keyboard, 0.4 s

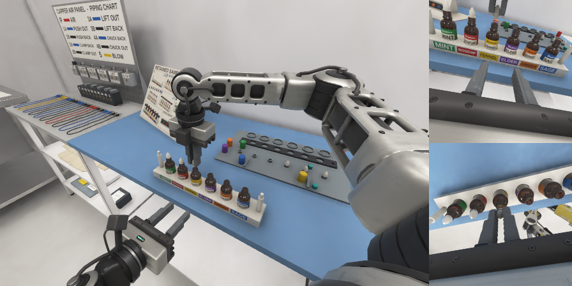R -57 307 380, 0 100 0, 86 0 -50, 11. L -92 378 264, 49 17 86, 87 0 -49, 41. Base. Camera 422, 0 55 84, 100 0 0

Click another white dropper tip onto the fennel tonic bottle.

R> f7 x11
